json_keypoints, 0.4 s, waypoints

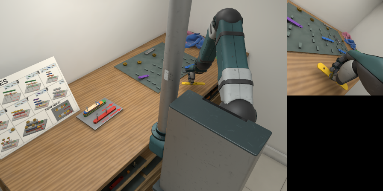R 523 406 55, 3 1 -100, 76 65 3, 5, tips 15 37 124, 24 55 125, 7 58 126. Base. Camera -564 -149 924, 59 49 -64, 66 -75 3
{"arm": {"points": [519.7, 404.2, 175.4, 513.7, 397.6, 55.1, 532.3, 413.6, 55.8], "thumb": [14.7, 36.7, 123.5], "index": [23.7, 54.7, 124.6], "middle": [6.6, 57.9, 125.7]}, "base": [0.0, 0.0, 0.000]}

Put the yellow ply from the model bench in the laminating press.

{"arm": {"points": [376.5, 458.2, 201.0, 372.5, 451.5, 80.8, 384.2, 467.8, 81.2], "thumb": [16.3, 45.5, 120.7], "index": [23.1, 52.2, 123.7], "middle": [6.1, 51.9, 123.1]}}
